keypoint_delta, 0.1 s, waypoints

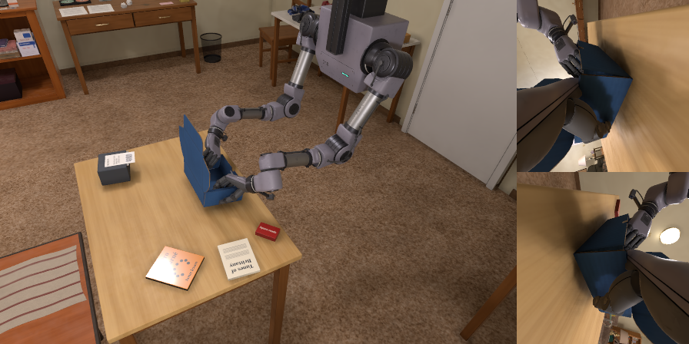R -222 905 1124, -69 60 -41, 49 -3 -87, 17, tips 15 31 125, 22 63 126, 5 63 125, -12 63 121, -32 63 109. L -123 904 926, -73 60 -33, 43 4 -90, 9, tips 15 -38 122, 22 -61 125, 5 -61 124, -12 -61 121, -31 -61 110. Base. Camera 1702, 1 64 77, 100 -2 0

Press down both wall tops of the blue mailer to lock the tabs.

R501515500501497496497498504t500500500i500501500m500500499r500499500l500499500 L500513499498502510505502494t501497498i500502500m500501500r500500500l500501500 B500500500
